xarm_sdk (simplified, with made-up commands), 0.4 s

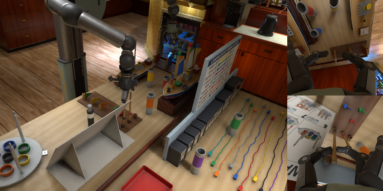R 646 -334 1028, -1 0 -100, -39 92 0, 7, tips 0 -15 130, 23 102 129, 0 10 131, -23 100 132. L 582 292 1142, 0 0 -100, -91 43 0, 32, tips 0 26 129, 23 -103 129, 0 -24 131, -23 -103 129. Base. Camera 1176 -1120 1726, -39 72 -57, 85 52 7
right.set_servo_cartesian([646.1, -334.3, 1027.7, -179.9, -0.4, -157.0])
right.set_gripper_position(45)
right.move_thumb(0.0, -14.9, 129.5)
right.move_index(23.0, 102.3, 129.0)
right.move_middle(0.0, 9.5, 131.3)
right.move_ring(-23.0, 99.7, 131.8)
left.set_servo_cartesian([581.6, 292.2, 1141.6, -179.9, -0.2, -115.2])
left.set_gripper_position(214)
left.move_thumb(0.0, 25.6, 129.2)
left.move_index(23.0, -102.6, 128.9)
left.move_middle(0.0, -23.9, 130.7)
left.move_ring(-23.0, -102.6, 129.2)
base.move(0.0, 0.0, 0.0)

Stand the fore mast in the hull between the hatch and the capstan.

right.set_servo_cartesian([646.3, -334.4, 1028.2, -179.9, -0.4, -157.0])
right.set_gripper_position(0)
right.move_thumb(0.0, -8.2, 125.3)
right.move_index(23.0, 93.8, 136.6)
right.move_middle(0.0, -1.4, 124.7)
right.move_ring(-23.0, 90.9, 138.2)
left.set_servo_cartesian([581.6, 292.0, 1141.6, -179.9, -0.3, -115.2])
left.set_gripper_position(215)
left.move_thumb(0.0, 25.9, 129.5)
left.move_middle(0.0, -23.8, 130.5)
left.move_ring(-23.0, -102.7, 129.4)
base.move(-0.1, 0.2, 0.0)
